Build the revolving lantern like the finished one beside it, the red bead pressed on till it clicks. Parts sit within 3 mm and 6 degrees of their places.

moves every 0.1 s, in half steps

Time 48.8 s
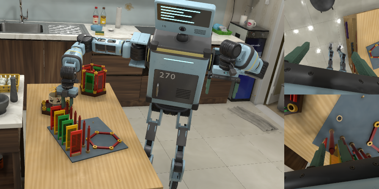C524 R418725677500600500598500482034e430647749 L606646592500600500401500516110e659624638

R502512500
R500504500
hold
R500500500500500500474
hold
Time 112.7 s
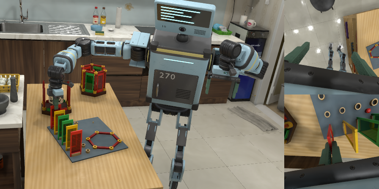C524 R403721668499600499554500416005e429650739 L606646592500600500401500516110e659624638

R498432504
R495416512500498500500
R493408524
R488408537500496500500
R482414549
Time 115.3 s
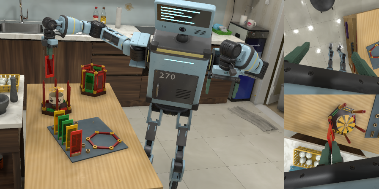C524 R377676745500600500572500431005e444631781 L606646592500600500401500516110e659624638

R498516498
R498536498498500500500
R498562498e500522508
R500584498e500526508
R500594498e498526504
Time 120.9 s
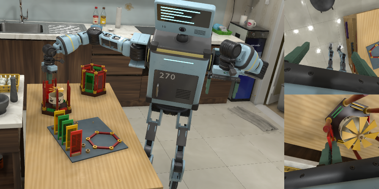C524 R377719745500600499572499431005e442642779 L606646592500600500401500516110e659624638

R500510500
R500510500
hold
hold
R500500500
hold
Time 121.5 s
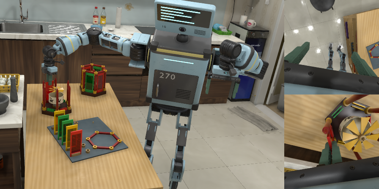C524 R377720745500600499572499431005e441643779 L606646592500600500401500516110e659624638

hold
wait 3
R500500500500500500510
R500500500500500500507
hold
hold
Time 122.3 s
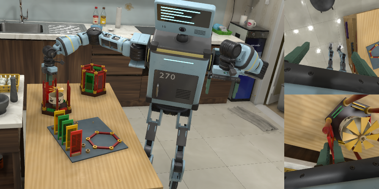C524 R377720745500600499572499431012e441643779 L606646592500600500401500516110e659624638

R500492500
R500476500
R500460500
R500452500
R505454486
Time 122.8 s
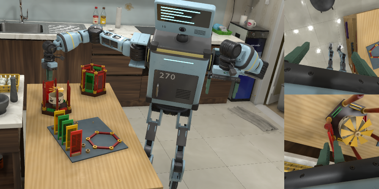C524 R377711744500600499572500431012e442640780 L606646592500600500401500516110e659624638

R516462463500502500500
R525472437500504500500
R534480414500506500500e489500482
R537486402500508500514e483506473
R539490400500508500500e480504467
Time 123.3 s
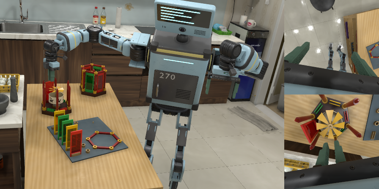C524 R385705724499600500568500427023e441638777 L606646592500600500401500516110e659625638

R539494402500508498500e478504461
R539496402500508498500e476508455
R539498400500508500500e476512449
R539502400500506500500e475516443
R541504400500506500500
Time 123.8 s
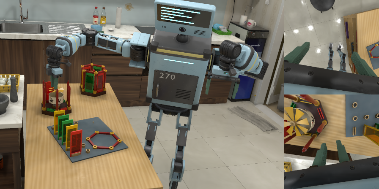C524 R395704697499600500563500422026e434641764 L606646592500600500401500516110e659625638

R539502400500508500500
R539508402500508500500
R539510402500508500500
R539514400500508500500
R539520402500508500500
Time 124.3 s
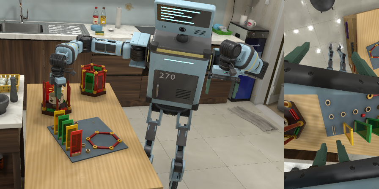C524 R406707670499600500557501418026e429647744 L606646592500600500401500516110e659624638

R534528412498506500500
R527536431498504500500
R518536455500504500500
R509532480
R502522496
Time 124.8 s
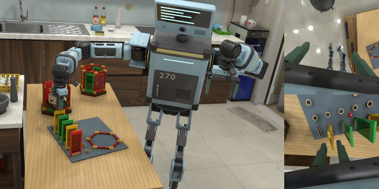C524 R411715656499600500554501416026e429653730 L606646592500600500401500516110e659624638

R498510502
hold
R500500500
hold
R500504500
R498512500
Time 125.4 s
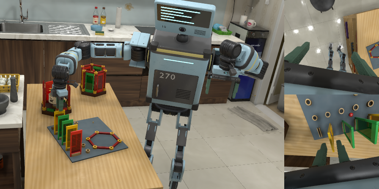C524 R411716656499600500554500416026e429653730 L606646592500600500401500516110e659624638

R498524500
R500532500
R500530498
R500522498
R500514500
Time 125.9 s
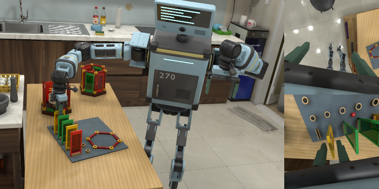C524 R411723656499600500554500416026e429655729 L606646592500600500401500516110e659625638

hold
hold
R500498500500500500474
hold
R500500500
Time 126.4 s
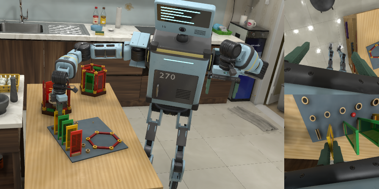C524 R411724656499600500554500416005e429655729 L606646592500600500401500516110e659624638

hold
hold
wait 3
R500488500
R500472502
R500450506498496500500
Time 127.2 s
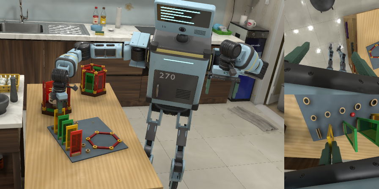C524 R411719656499600500554500416005e429654730 L606646592500600500401500516110e659625638

R501434516500492500500
R498424540500482500500
R497422560500472500500
R497428574500468498500
R498434578502464498500
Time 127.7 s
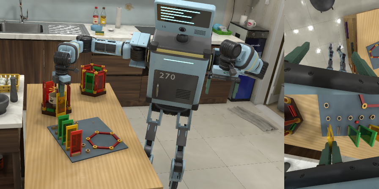C524 R410700671499600499572500430005e429647743 L606646592500600500401500516110e659624638

R498442580502464500500e509482574
R498448580500464500500e515484573
R498452580500464498500e519484573
R498456580502462500500
R498458578502462500500
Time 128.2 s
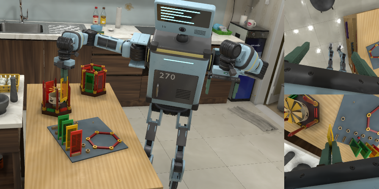C524 R410686693499600500591501459005e434642763 L606646592500600500401500516110e659625638

R498460578500464500500
R498464580500464498500e529492561
R498466580502464500500
R498468580502464500500e537480558
R498472580500464498500e543462558
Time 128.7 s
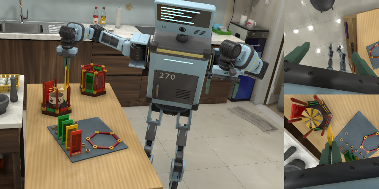C524 R410677715500600500600500492005e442638780 L606646592500600500401500516110e659625638

R498474580500464498500e547460556
R498478578500464500500
R496488576502464500500
R497498572502466500500
R498510550500476500500
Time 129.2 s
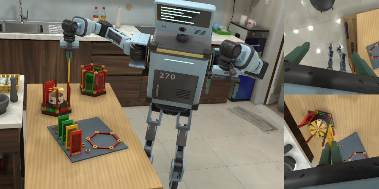C524 R409674735500600501597500524005e454633793 L606646592500600500401500516110e659624638

R499518526500488500500
R498512510500494500500
hold
R500500500
hold
R500504500
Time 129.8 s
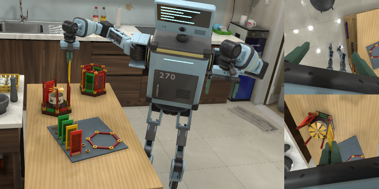C524 R409676737500600500596500528005e456633796 L606646592500600500401500516110e659624638

R500516498e498510500
R500536498e498516502
R500562498e500518504
R500584498e500520504
R500596500e500522502
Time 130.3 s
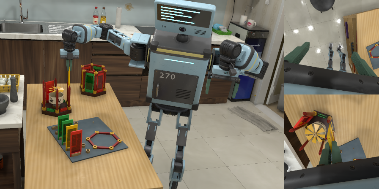C524 R409692737500600500596500528005e456637796 L606646592500600500401500516110e659624638

R500596500e498520500
R500590500e496520498
R500580500e494518496
R500560500e494514496
R500538500e496508498
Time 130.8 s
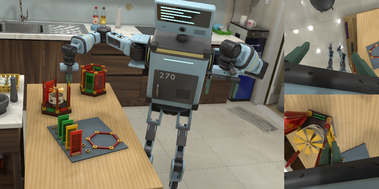C524 R409713737500600500596500528005e455642796 L606646592500600500401500516110e659624638

R500518500e498504498
hold
hold
hold
hold
R500504502
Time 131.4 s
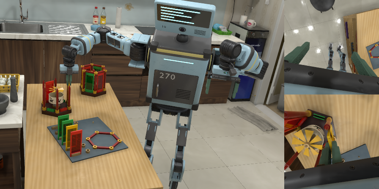C524 R409714737500600500596500528005e455643796 L606646592500600500401500516110e659624638

R500508502
R500508500
R500506500
R500508500
R500510500500500502500
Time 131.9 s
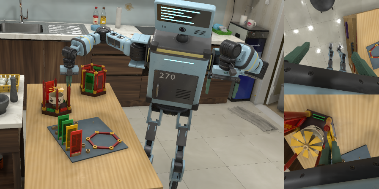C524 R409716737500600500596500528005e454643795 L606646592500600500401500516110e659625638

R500512500
R500512500
R500512500
R500510500
R500510500
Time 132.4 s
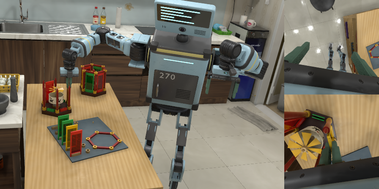C524 R409719737499600500596500528005e454643795 L606646592500600500401500516110e659625638

hold
R500500500
hold
hold
hold
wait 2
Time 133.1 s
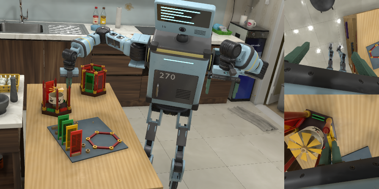C524 R409720737499600500596500528005e454643795 L606646592500600500401500516110e659625638

R500500500500500500510
R500500500500500500507
hold
hold
R500496500
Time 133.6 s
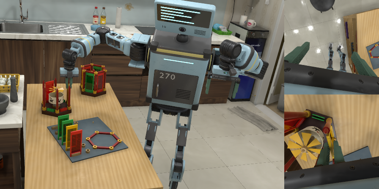C524 R409720737499600500596501528012e454643795 L606646592500600500401500516110e659625638

R500482500
R500468500
R500456498
R502452494500498500500
R503460478500488500500e494496492
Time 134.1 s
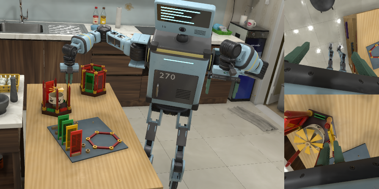C524 R409712736499600500596501528012e455641796 L606646592500600500401500516110e659624638

R504470460500476500500e481502481
R505480444500468498500e471502471
R507486438500464498514e466502466
R507492438500464500500e466504462
R507494438500464500500e468504459
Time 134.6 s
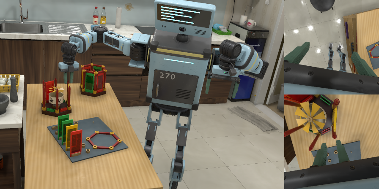C524 R411705724500600500585500552025e448641788 L606646592500600500401500516110e659624638

R507494438500464500500e468504457
R507496438500464500500e470506457
R507496438500466500500e470506455
R507498440500466500500e472508453
R507498438500464500500
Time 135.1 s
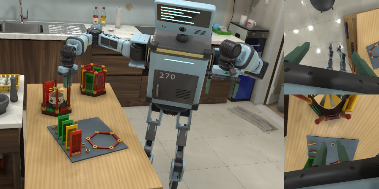C524 R413704705500600500561500580026e440643776 L606646592500600500401500516110e659624638

R507500438500464500500
R507498438498464500500
R507500438498464500500
R507502438500464500500
R507502438500464500500
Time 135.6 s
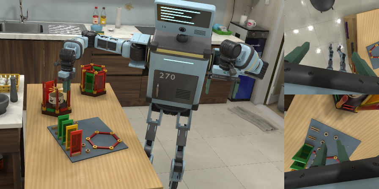C524 R414704688500600500530500595026e433644762 L606646592500600500401500516110e659625638

R507504438500466500500
R507504438500466500500
R507504438500464500500
R505506438500464502500
R505508440500464502500
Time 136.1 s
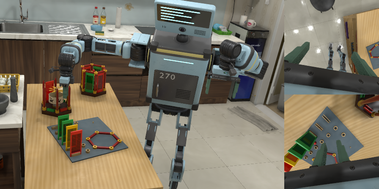C524 R416704673500600500500500600026e430647746 L606646592500600500401500516110e659625638

R507508438500464500500
R509510438498464500500
R507512438498464500500
R507514440500464500500
R507518440500466500500e505506442
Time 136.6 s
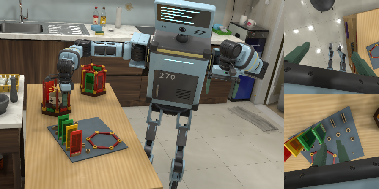C524 R418707656499600500466500594026e429650729 L606646592500600500401500516110e659625638

R505528444500470500500e507504444
R504534454500474500500
R505534476500484500500
R502526492
R500514500
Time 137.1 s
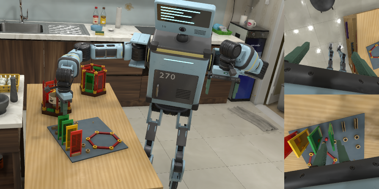C524 R419715644500600500446500584026e431652719 L606646592500600500401500516110e659624638

hold
R500500500
hold
R500502500
R498510500
R498518500
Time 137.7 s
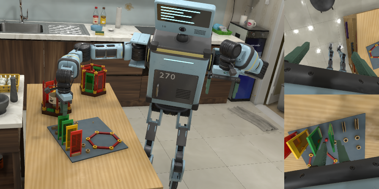C524 R419717644500600500446500584026e431653719 L606646592500600500401500516110e659624638

R500528500
R500532500
R500526500
R500516500
R500508500
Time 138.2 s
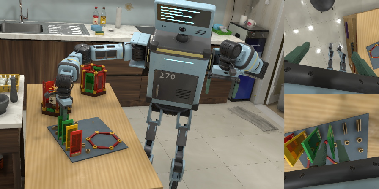C524 R419723644500600500446500584026e431655718 L606646592500600500401500516110e659624638

hold
hold
R500500500500500500474
hold
hold
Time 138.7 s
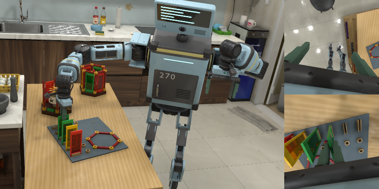C524 R419724644500600500446500584011e431655718 L606646592500600500401500516110e659624638

hold
hold
hold
R500486500
R500468502
R498444508
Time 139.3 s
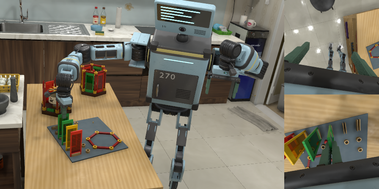C524 R419721644500600500446500584005e431654719 L606646592500600500401500516110e659624638

R497428518500504500500
R490420541500510500500
R485420561500514500500
R481426575500516500500
R482434583502518500500
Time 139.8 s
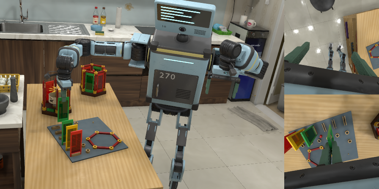C524 R416700657499600500454500589005e429648732 L606646592500600500401500516110e659624638

R480440589502520500500
R478446593502520498500
R478448595500520498500
R478452595500520500500e514500577
R478456595500522500500
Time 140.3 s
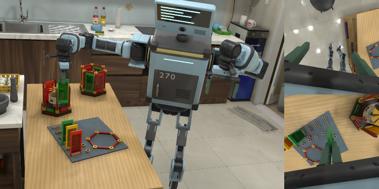C524 R410685683499600500472500596005e431645755 L606646592500600500401500516110e659625638

R477460597502522500500
R477462599502522500500
R477468601500522500500e532478575
R477470601500522498500e538458574
R477472601500522498500e545442572
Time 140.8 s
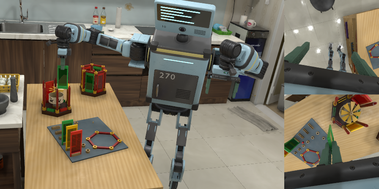C524 R404676710500600500493500600005e439641775 L606646592500600500401500516110e659624638

R477476603502522500500e551436566
R477476603502522502500e553446560
R475482603500524502500
R475492603500524500500
R476506595500520500500
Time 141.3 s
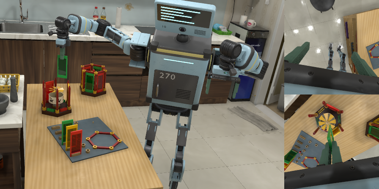C524 R398671738500600500515500599005e452630790 L606646592500600500401500516110e659624638

R482518581500518500500
R488526553502512500500
R495526524
R498518506
hold
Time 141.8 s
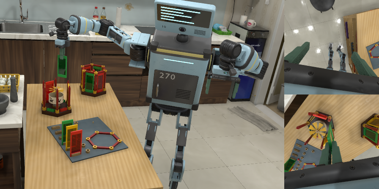C524 R396676750500600501523499597005e456630795 L606646592500600500401500516110e659625638

R500500500
hold
R500502500498502500500
R498516500e498514502
R498536500
R500562500
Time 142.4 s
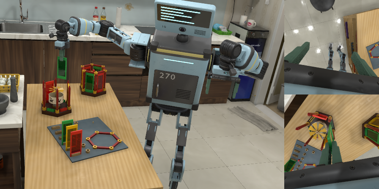C524 R395680750500600500524500597005e456633795 L606646592500600500401500516110e659625638

R500584500
R500594500e498530504
R500594500e496534502
R500590500e494528498
R500582498e494524496
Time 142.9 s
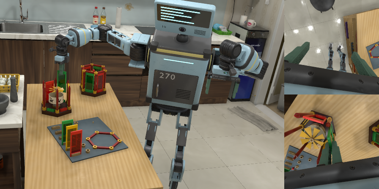C524 R395705750500600500524500597005e455640796 L606646592500600500401500516110e659625638

R500560498e494518496
R500536500e496510498
R500516502e500504500
hold
hold
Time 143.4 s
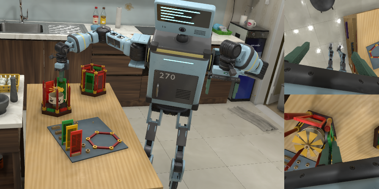C524 R395714750500600500524500597005e454643795 L606647592500600501401500516110e659625638

hold
R502502500
R502506500
R500508500
R500508500
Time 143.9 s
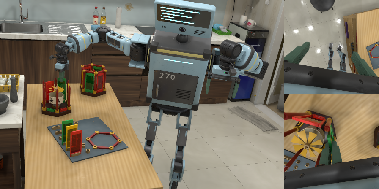C524 R395715750500600500524500597005e454643795 L606646592500600500401500516110e659625638

R500506500
R500508500
R500510500
R500512500
R500512500
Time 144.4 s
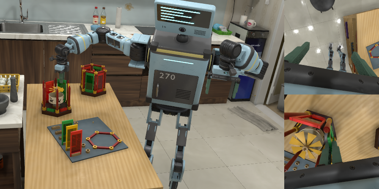C524 R395718750500600500524500597005e454643795 L606646592500600500401500516110e659625638

R498510500
R498510500
R500512500
hold
hold
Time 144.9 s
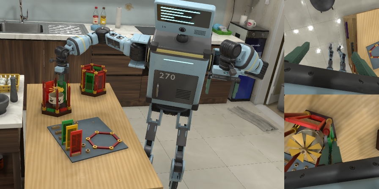C524 R395720750500600500524500597005e454644795 L606646592500600500401500516110e659625638

R500502500500500500510
R500502500500500500507
R500500500
R500486500
R500472500e506496506
